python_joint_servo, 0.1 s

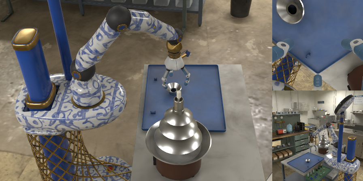R joints 22 31 48 113 -30 50 116, 458 120 959, -1 -1 -100, 29 -96 0, 94, tips 0 -55 147, 48 27 147, -48 28 146. Torso joints 560. Base. Camera 480 -1330 2123, -11 76 -64, 99 9 -6
arm.servo_j([0.379, 0.543, 0.842, 1.966, -0.531, 0.875, 2.026])
arm.gripper.move(0.094)
arm.move_thumb(0.000, -0.055, 0.147)
arm.move_index(0.048, 0.027, 0.147)
arm.move_middle(-0.048, 0.028, 0.146)
torso.move(0.560)
base.move(0.000, 0.000, 0.000)

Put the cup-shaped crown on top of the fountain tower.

arm.servo_j([0.217, 0.627, 0.775, 1.943, -0.594, 0.815, 2.139])
arm.move_index(0.048, 0.027, 0.146)
